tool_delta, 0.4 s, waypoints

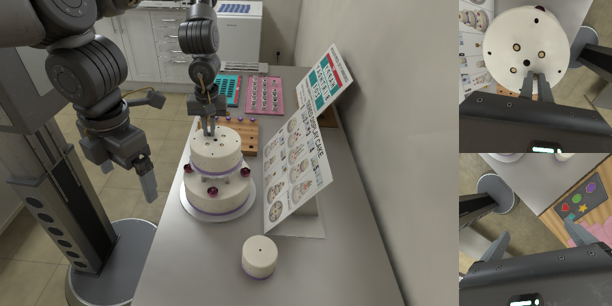R -183 365 341, 0 100 0, 82 0 -57, 110. L -64 520 690, 0 100 0, -100 0 5, 11. Base. Camera 1579, 0 66 75, 100 0 0

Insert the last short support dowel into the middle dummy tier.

R500500500 L500500500500500500511 B500500500
